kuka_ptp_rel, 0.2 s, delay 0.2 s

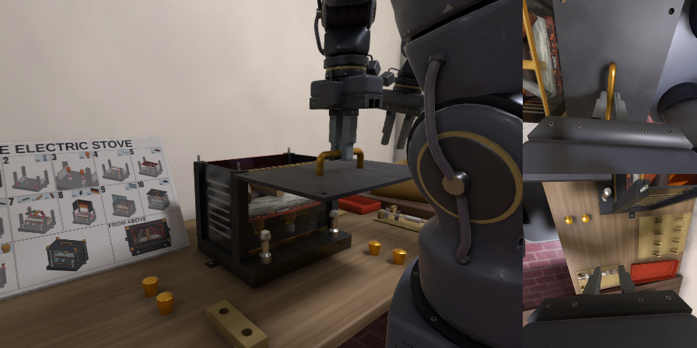R joints -18 2 -12 118 -26 53 -71, 384 -237 252, 20 0 -98, 98 -1 20, 30. L joints -11 15 30 117 -25 66 -36, 314 64 253, 0 0 -100, -100 1 0, 11. Torso joints 489. Base. Camera -1 492 311, 77 -62 -18, -63 -78 -1

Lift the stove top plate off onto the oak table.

R: PTP_REL {A1 -0.02, A2 -0.08, A3 0.02, A4 0.01, A5 -0.01, A6 0.07, A7 0.02}
L: PTP_REL {A1 -1.39, A2 6.10, A3 -4.13, A4 4.10, A5 -7.26, A6 -8.56, A7 5.97}
L: GRIP(0.3)
